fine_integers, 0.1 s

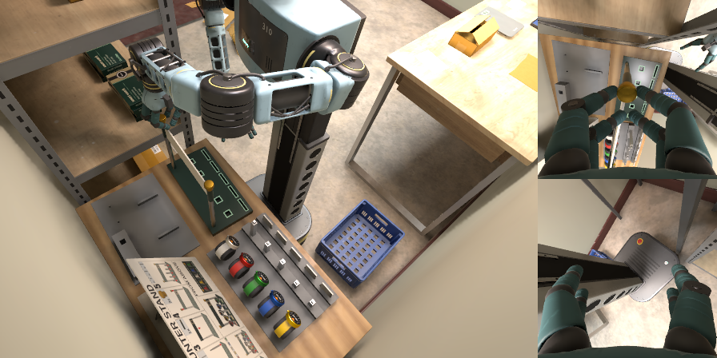R 63 -168 762, 6 61 -79, 63 -64 -45, 112, tips 19 -66 131, 19 66 131, -19 66 131, -19 -66 131. L 372 -72 1129, 0 0 -100, -98 -19 0, 20, tips 19 18 130, 19 -19 131, -19 -9 128, -19 10 128. Base. Camera 555 580 1880, -36 -39 -85, -82 57 9
6321,-16825,76222,-23820,-8133,-3511,11170,1856,-6598,13110,1857,6592,13112,-1857,6589,13114,-1857,-6588,13114,37214,-7218,112884,-24257,19937,74,2049,1911,1766,13042,1857,-1903,13075,-1857,-863,12781,-1857,955,12809,0,0,0

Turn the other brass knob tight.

6305,-16851,76208,-23834,-8142,-3512,11170,1857,-6583,13117,1857,6567,13123,-1857,6567,13123,-1857,-6567,13123,38425,-7435,112878,-16241,26862,80,484,1858,605,12618,1857,126,12299,-1857,180,12322,-1857,-4,12351,2,-2,0
